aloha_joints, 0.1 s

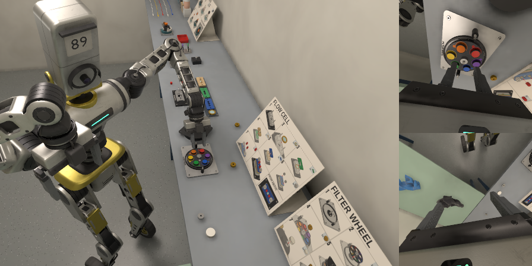R joints 159 47 -119 99 -43 109 -132, 327 -236 1313, 0 0 -100, 0 100 0, 110. L joints 63 101 -88 134 79 -48 -5, 302 331 933, 27 -23 -93, 63 77 0, 39. Torso joints 463. Base. Camera 769 -427 1833, -38 62 -68, 84 55 3
[1.094, 1.767, -1.528, 2.337, 1.371, -0.840, -0.091, 0.36, 2.774, 0.812, -2.077, 1.720, -0.743, 1.895, -2.306, 1.00, 0.463, 0.000, 0.000, 0.000]

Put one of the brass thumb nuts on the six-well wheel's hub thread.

[1.118, 1.641, -1.461, 2.248, 1.358, -0.993, 0.080, 0.36, 2.774, 0.813, -2.077, 1.721, -0.744, 1.894, -2.306, 1.00, 0.463, 0.000, 0.000, 0.000]
